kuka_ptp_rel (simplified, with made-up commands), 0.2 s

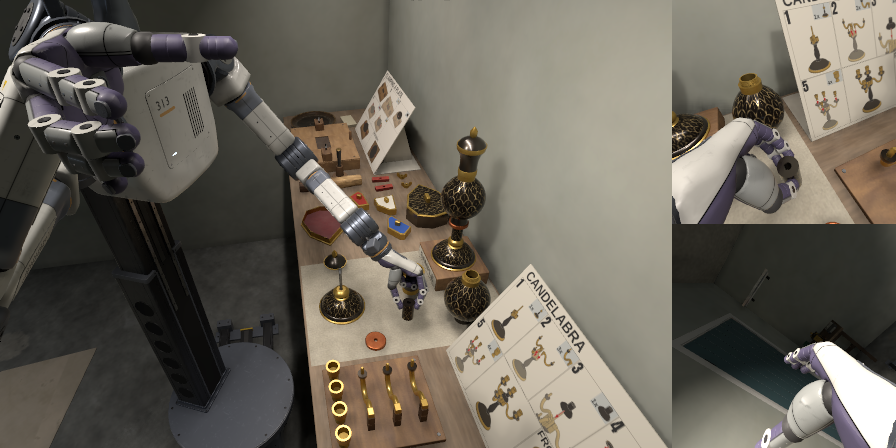R joints 66 69 -16 128 20 -99 135, 494 -453 801, 100 -1 2, -1 -100 0, 96, tips 15 -12 123, 21 106 124, 4 106 125, -13 107 122, -28 104 102. L joints 28 16 -52 79 1 -48 86, 606 25 93, 17 -46 -87, -94 -34 0, 21, tips 15 -29 124, 24 -66 125, 6 -64 125, -10 -40 60, -21 -39 54. Torso joints 884. Base. Camera 665 -672 884, -25 75 -62, 96 28 -5

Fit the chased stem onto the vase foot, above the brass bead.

R: PTP_REL {A1 -0.26, A2 0.09, A3 0.07, A4 -0.16, A5 -0.01, A6 0.28, A7 0.08}
L: PTP_REL {A1 -5.08, A2 5.30, A3 1.86, A4 13.97, A5 -1.03, A6 -7.74, A7 1.37}
L: GRIP(6.5)
L: SET_little({little_x -0.3, little_y -0.1, little_z -1.2})
